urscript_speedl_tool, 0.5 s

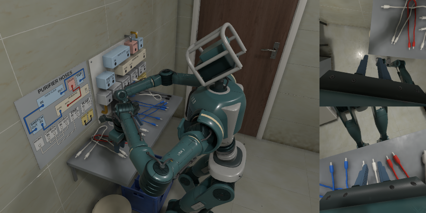R -108 852 1076, 49 85 -20, -42 2 -91, 28. L -165 716 751, -17 98 10, 49 0 87, 28. Base. Camera 1763, 1 56 83, 100 -1 0

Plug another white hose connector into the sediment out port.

speedl(in_tool([-0.040, 0.001, 0.060, -0.03, -0.05, 0.03]), a=5) # right
rq_move(190) # right
speedl(in_tool([0.000, 0.000, 0.000, 0.00, 0.00, 0.00]), a=5) # left
rq_move(191) # left
set_base([0.000, 0.000, 0.000])
